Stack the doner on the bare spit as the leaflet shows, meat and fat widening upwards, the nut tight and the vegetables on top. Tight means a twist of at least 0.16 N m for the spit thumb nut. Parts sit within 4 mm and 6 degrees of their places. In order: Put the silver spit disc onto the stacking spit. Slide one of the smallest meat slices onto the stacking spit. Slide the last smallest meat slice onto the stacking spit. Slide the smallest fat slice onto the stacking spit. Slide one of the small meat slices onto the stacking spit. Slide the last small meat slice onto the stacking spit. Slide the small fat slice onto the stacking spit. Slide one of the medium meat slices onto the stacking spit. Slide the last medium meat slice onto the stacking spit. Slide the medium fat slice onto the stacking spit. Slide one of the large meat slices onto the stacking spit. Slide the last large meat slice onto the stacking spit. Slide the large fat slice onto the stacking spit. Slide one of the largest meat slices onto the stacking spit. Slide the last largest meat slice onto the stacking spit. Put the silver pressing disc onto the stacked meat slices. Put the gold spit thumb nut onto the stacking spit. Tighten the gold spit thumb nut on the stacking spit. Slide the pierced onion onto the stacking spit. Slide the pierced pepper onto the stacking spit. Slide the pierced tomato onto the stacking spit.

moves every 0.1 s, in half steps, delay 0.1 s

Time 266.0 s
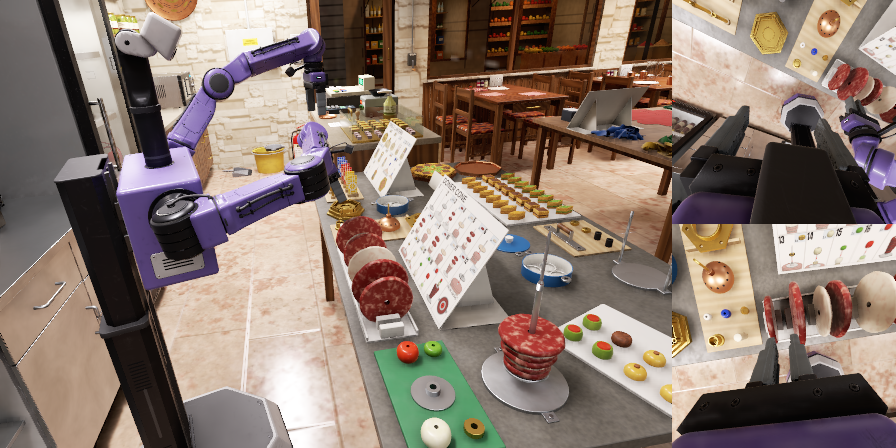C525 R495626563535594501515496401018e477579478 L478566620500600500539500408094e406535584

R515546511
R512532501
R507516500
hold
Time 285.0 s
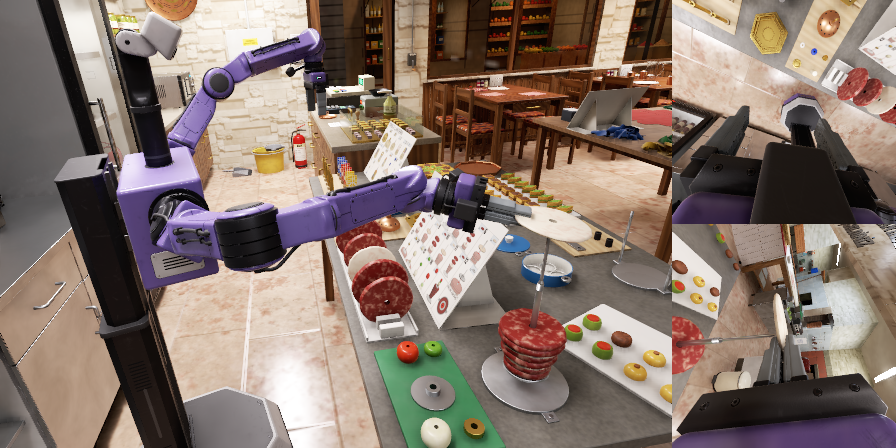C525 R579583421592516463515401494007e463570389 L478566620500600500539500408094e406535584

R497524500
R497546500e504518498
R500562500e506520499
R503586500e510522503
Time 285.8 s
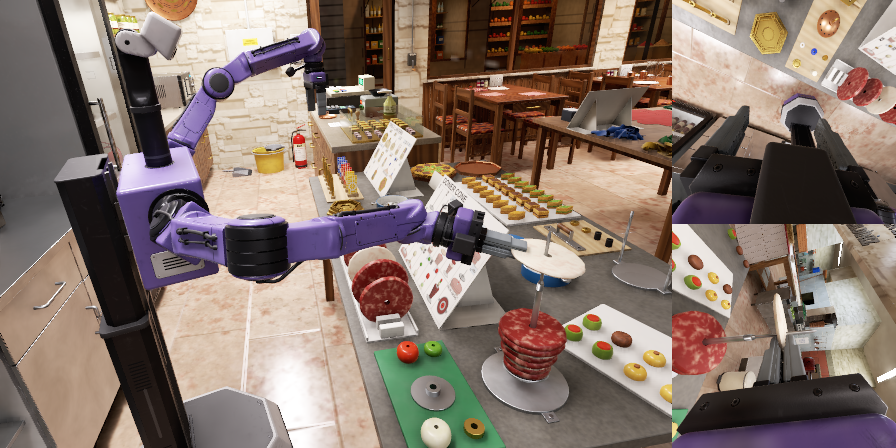C525 R580602420592516463515401494007e465575390 L478566620500600500539500408094e406535584

R500564500
R500546500
R498546499
R500558500500500500500
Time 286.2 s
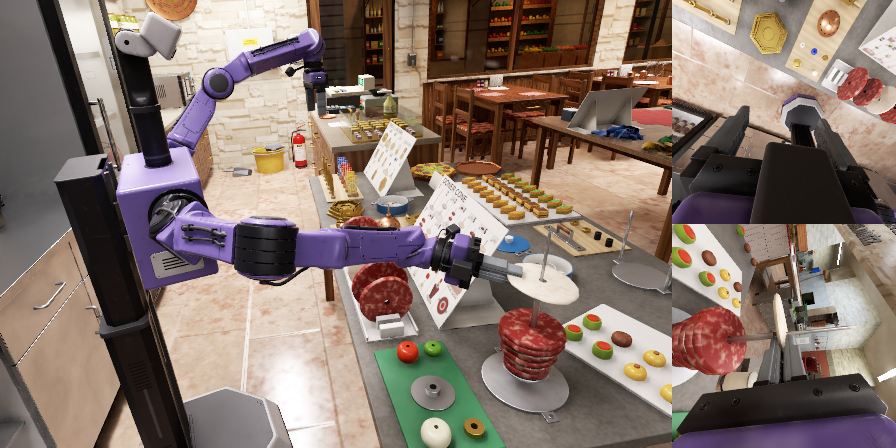C525 R579615421592515463514401494007e468577392 L477566620500600500539500408094e406535584

R498570499500500497500
R498578499498500496500
R499574502498498493500
R499562502
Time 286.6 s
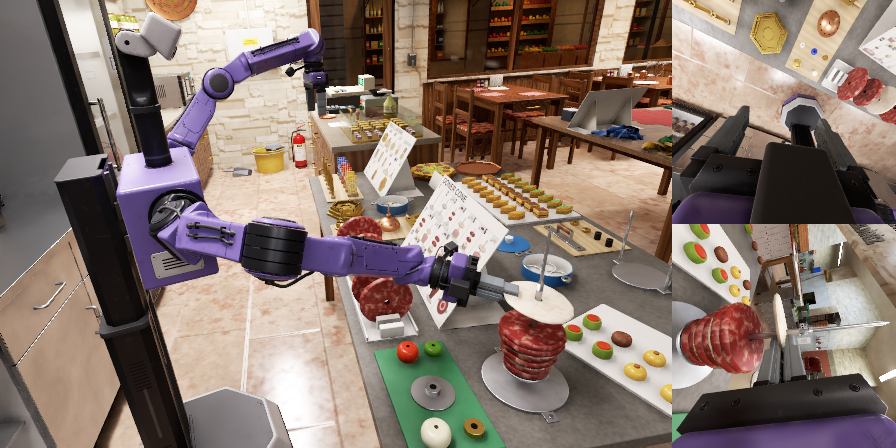C525 R579626421592515463513401494007e471579395 L478566620500600500539500408094e406535584

R500546500500500497514
R500526500498500499506
hold
R497502500500500500500
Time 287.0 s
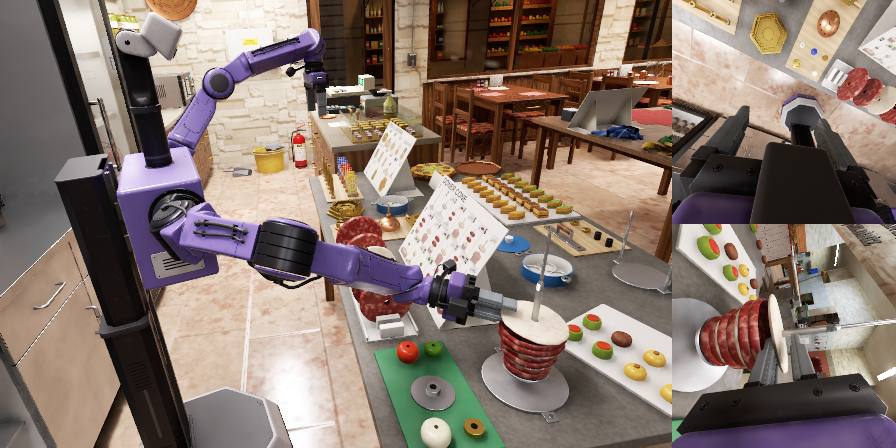C525 R579635421592512463511401495021e474581399 L478566620500600500539500408094e406535584

hold
hold
R500500500
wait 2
R485498507
R471494513
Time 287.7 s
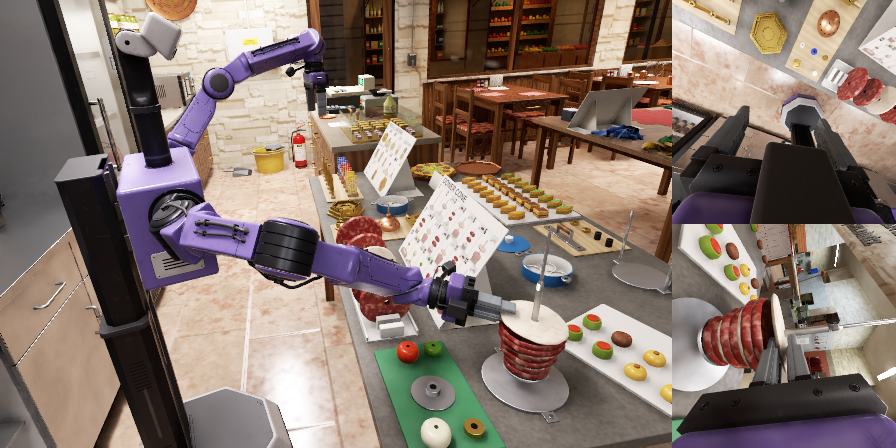C525 R579636421592512463511401495013e474581399 L478566620500600500539500408094e406535584

R449484525503502502500
R438470534509504504500
R435452549520510510500
R437440555531514515500
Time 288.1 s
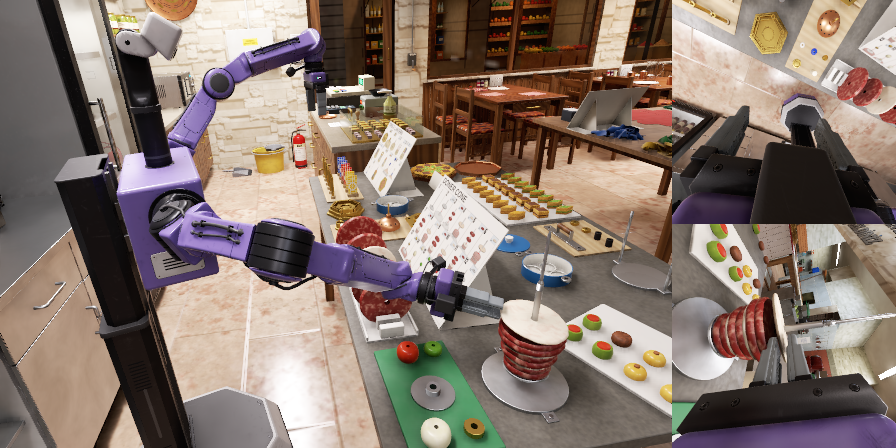C525 R572634424592514463512401493013e471580396 L478566620500600500539500408094e406535584

R439440559539518518500
R437452555539518521505e487482491
R436468550541520522500
R435482544541520522500
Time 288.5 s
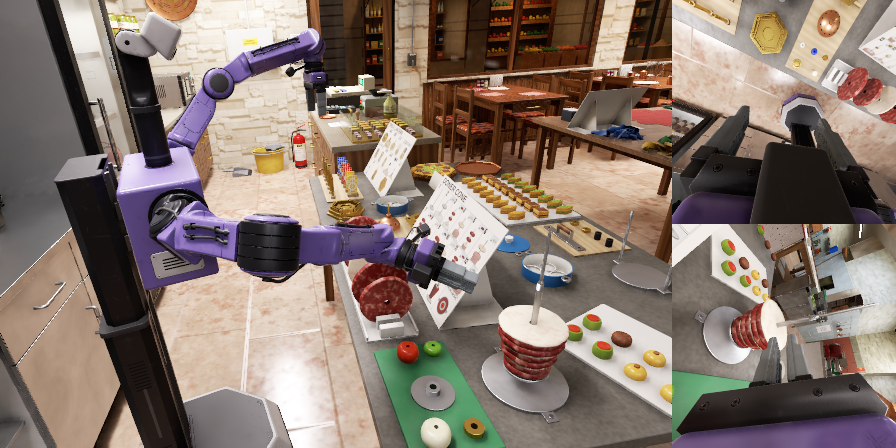C525 R561624434586530459520406473013e468576393 L478566620500600500539500408094e406535584

R433494540542520521500
R432502539542518521500
R432504539542518521500
R432504539542520521500
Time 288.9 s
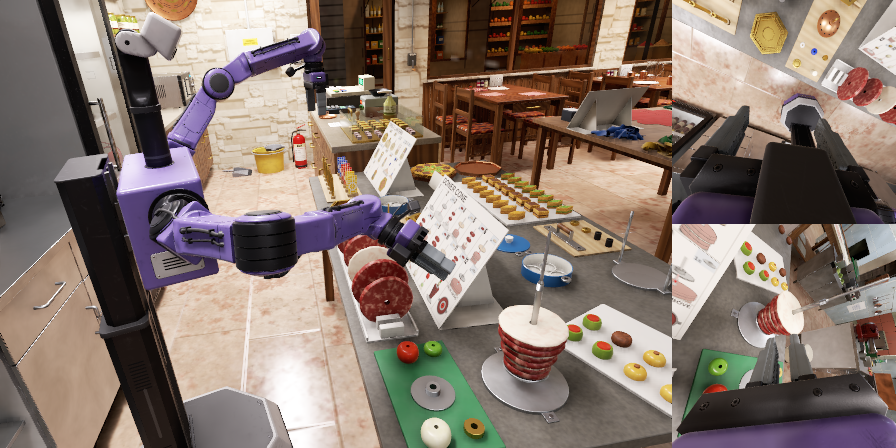C525 R550622441577550460527418449018e467574392 L478566620500600500539500408094e406535584

R430504541541520522500
R430504541541520522500
R429504542541518522500
R429504542542518521500
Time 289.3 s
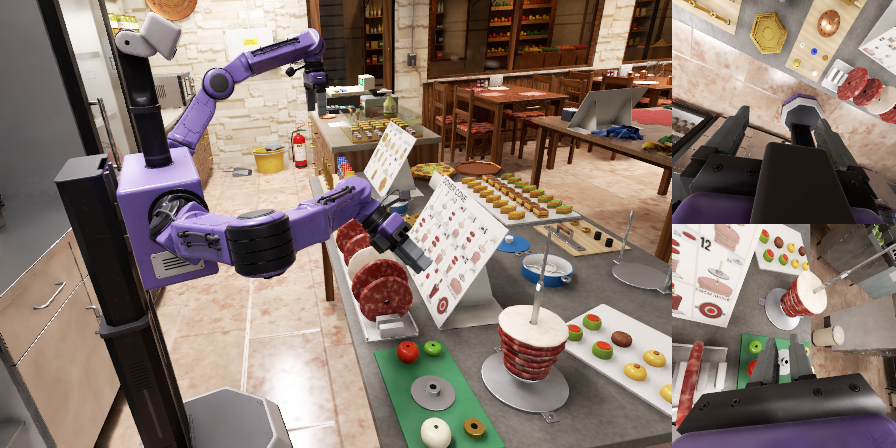C525 R538623448565568467529437428018e466574391 L478566620500600500539500408094e406535584

R429504542542520521500
R431504544541520522500
R431502544541520522500
R431502544542518524500
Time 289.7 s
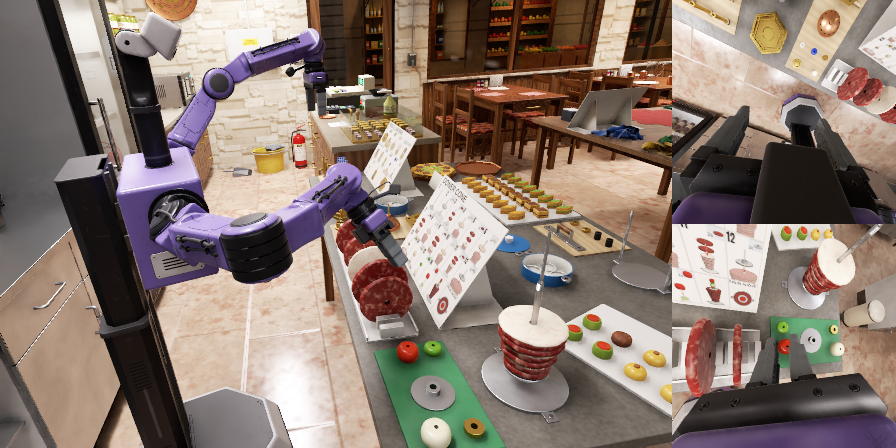C525 R525623456552583480526463411018e464575389 L478566620500600500539500408094e406535584

R431500544543518522500
R434504543542518521500
R446516540536516519500
R464534536528514516500
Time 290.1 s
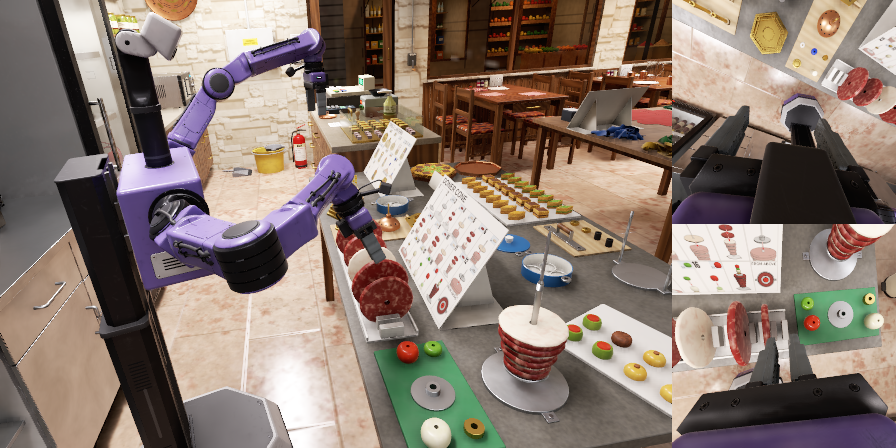C525 R515624462541591495520485403018e462577387 L478566620500600500539500408094e406535584

R487550525519508511500
R505556514
R511546505
R510532503
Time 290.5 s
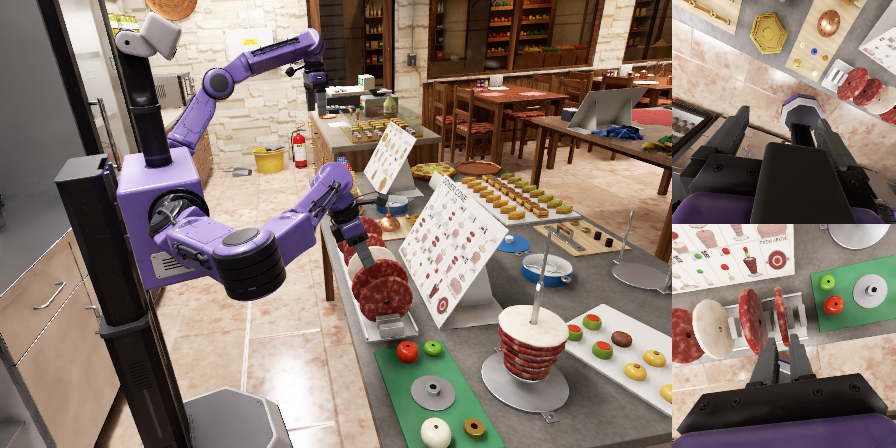C525 R511631467534594504515499401018e462580386 L478566620500600500539500408094e406535584

R506516502
hold
hold
hold
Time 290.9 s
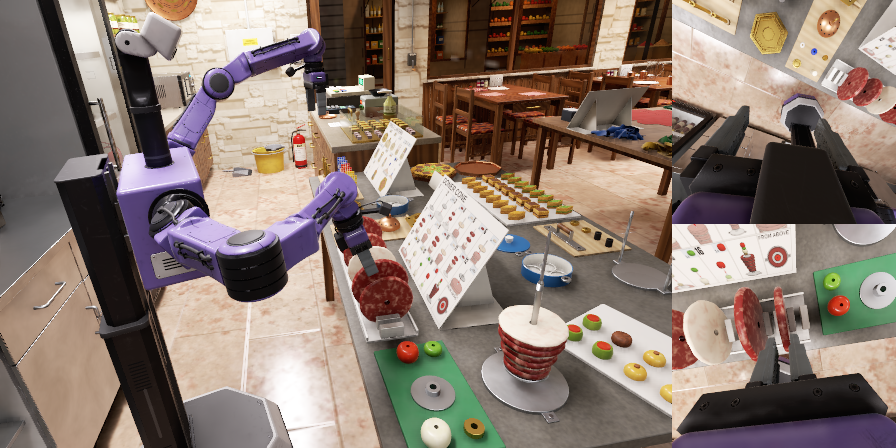C525 R512635467534594505515500401018e463580387 L478566620500600500539500408094e406535584

R503506500
R507514500
R512530501
R516544502
R518554503
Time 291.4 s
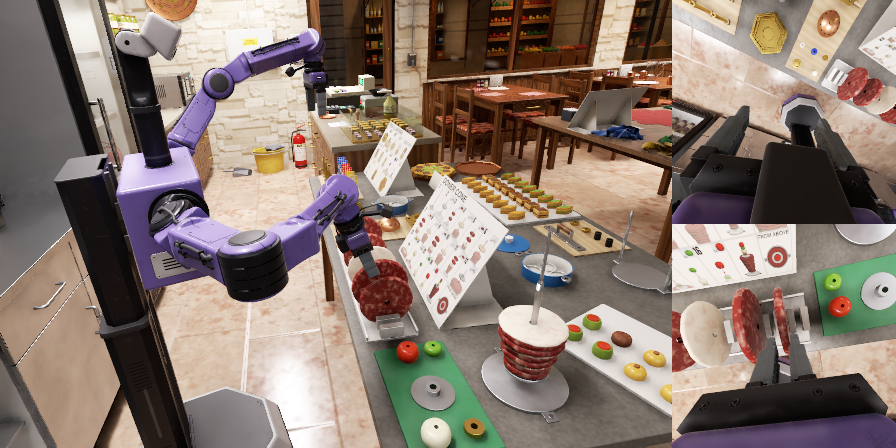C525 R513637467534594505515500401018e463581387 L478566620500600500539500408094e406535584

R520552503
R516544502
R512532501
hold
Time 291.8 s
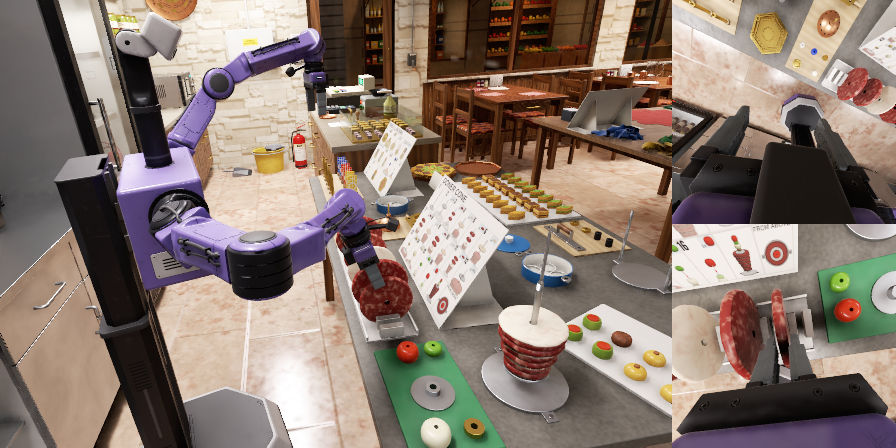C525 R516646468534594505515500401018e465582389 L478566620500600500539500408094e406535584

R502506501
hold
R500500500500500500481
hold
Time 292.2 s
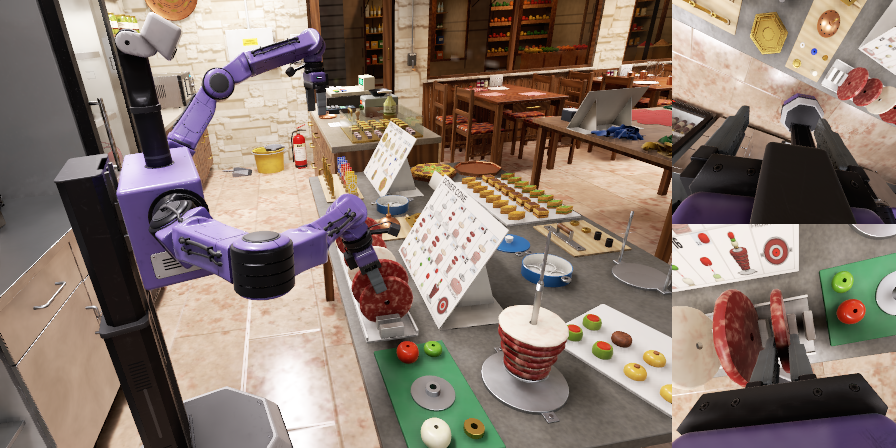C525 R517648468534594505515500401018e466582389 L478566620500600500539500408094e406535584

hold
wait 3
R500486500
R500468500
R502436501
